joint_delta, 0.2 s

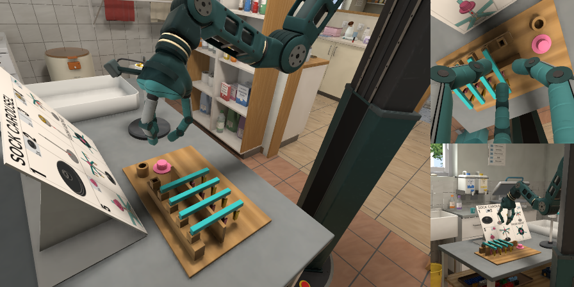R joints -31 24 91 25 -76 139, 492 297 190, 13 6 -99, -30 -95 -9, 30, tips 0 -24 153, 20 11 153, -20 12 153. Torso joints 838. Base. Camera 378 701 449, -1 -83 -56, -99 -5 9

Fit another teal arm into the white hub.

R463506432479527544500t500500500i500500500m500500500 B500500500
